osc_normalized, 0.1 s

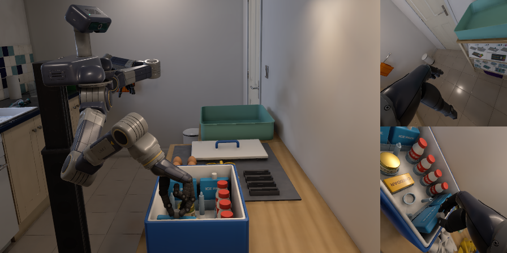R 306 -684 182, -6 -29 -96, 99 10 -9, 9, tips 15 34 124, 24 59 125, 6 57 125, -10 43 56, -22 42 51. L 162 627 274, 0 0 -100, -71 -71 0, 96, tips 15 12 123, 21 -106 124, 4 -106 125, -13 -107 122, -28 -104 102. Base. Camera 236 -1447 612, 14 95 -27, 99 -16 -4

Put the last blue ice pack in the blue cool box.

[0.013, -0.007, 0.000, 0.000, 0.000, 0.000, 1.00, 0.000, 0.000, 0.000, 0.000, 0.000, 0.000, 0.000, 0.000, 0.000, 0.000, 0.000, 0.000, 0.000, 0.000, 0.000, 0.000, 0.000, 0.000, 0.000, 0.000, 0.000, -1.00, 0.000, 0.000, 0.000, 0.000, 0.000, 0.000, 0.000, 0.000, 0.000, 0.000, 0.000, 0.000, 0.000, 0.000, 0.000, 0.000, 0.000, 0.000]
